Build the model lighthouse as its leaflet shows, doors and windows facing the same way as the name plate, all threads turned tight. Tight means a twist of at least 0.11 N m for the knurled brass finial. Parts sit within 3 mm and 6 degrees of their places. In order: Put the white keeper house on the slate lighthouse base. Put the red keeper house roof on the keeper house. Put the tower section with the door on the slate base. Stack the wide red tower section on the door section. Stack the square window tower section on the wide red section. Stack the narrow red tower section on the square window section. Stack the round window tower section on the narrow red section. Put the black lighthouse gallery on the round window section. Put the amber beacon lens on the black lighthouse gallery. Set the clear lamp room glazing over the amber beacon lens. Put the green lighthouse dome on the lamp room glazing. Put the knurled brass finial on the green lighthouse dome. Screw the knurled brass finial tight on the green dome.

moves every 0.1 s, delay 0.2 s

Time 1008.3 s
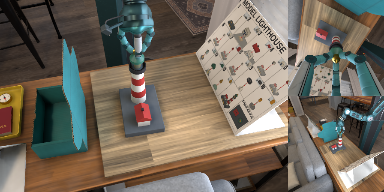C553 R495628388500600500481500598022t500481652i517510653m483510652e503591466

R499500500500446499500t500499500i501501500
R499500500500446499500
R500499499500446499500m499500500
R500499499500450499500
R501499500500469499500
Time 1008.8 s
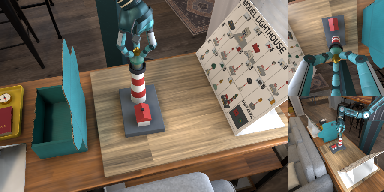C553 R494629388499600500407499537025t500479652i518510652m482510652e496582457

R501499500500489500500
hold
R500500501500500500500
hold
Rt500503500i499499500m502499500
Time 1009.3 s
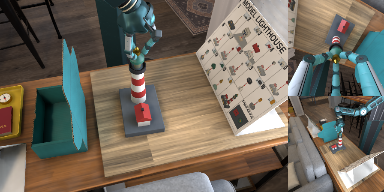C553 R494628388500600500401500490025t500479652i518510652m482511652e495574449

Rt500505500i497498500m504498500
R500500500500501500500
Rt500505500i497498500m504498500
R500500500500501500500t500501500i496498500m501500500
Rt500503498i496498498m505497497
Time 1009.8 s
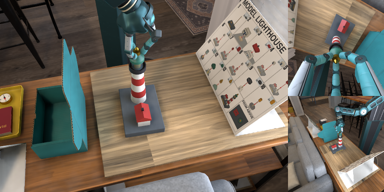C553 R494628388500600500400500490020t500483652i516509652m484509653e494574449

R499500500500504500500t500509495i489494494m512493493
R499500500500521501500t500513493i484491490m517490490
R500500500500539501500t500510495i488493493m513492493
R500499500499548500500t500511495
R500499501499551500500t500512494i486492492m516491491
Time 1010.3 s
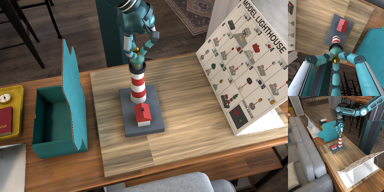C553 R494628388500600500400500497016t500484652i514508652m485508652e495577451

R500499501500551500500t500513494i485491491m517490490
R500500500500551500500t500514493i484491490m518489489
R501499500500551501500
R501499501500548501500
R501499500499533500500
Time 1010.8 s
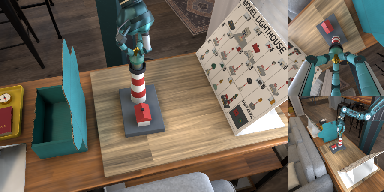C553 R494628388500600501444500583015t500485652i514508651m486508652e500589464

R501499500499517500500
R501499500500508500500
hold
R501499500500501501500
hold
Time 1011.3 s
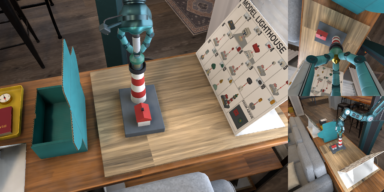C553 R494628388500600500494500600015t500485652i514508651m486508652e504592467

R501499500500500500500
hold
Rt500495500i502501499m500500498
Rt500493500i504502500m496502500
Rt500494499i504502499m496502499
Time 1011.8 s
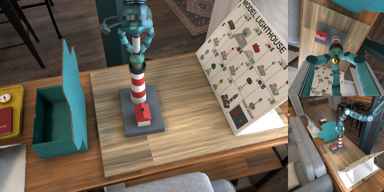C553 R494628388500600500495500600015t500485652i514508651m486508652e504592467

Rt500496500i504502499m496502499
Rt500501500i505503499m495503500
Ri503502501m497502501
Rt500501501i501501502
Rm500500501
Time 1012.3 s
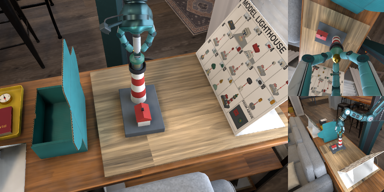C553 R494628387500600500495500600027t500478651i519511650m481511651e504592467

Rt500499501
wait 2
R500500501500478500500i498499500m501499500
R500500501501455500500t500502499i498499499m502499499
R499499499500446500500t500506498i493496498m506496498
R499500499500446499500t500501500i500500501m499500500
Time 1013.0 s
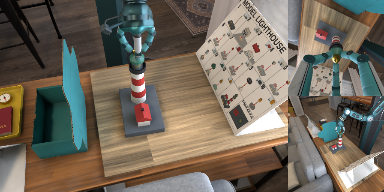C553 R495628388500600500482500598029t500479652i520512652m479512652e503591467

R499500499500446499500t500502499i497498499m503498499
R499499500500446499500t500496501i502501501m499501501
R500499500500446499500t500496501m500500501
R500499500500450499500
R501499500500469499500t500499501
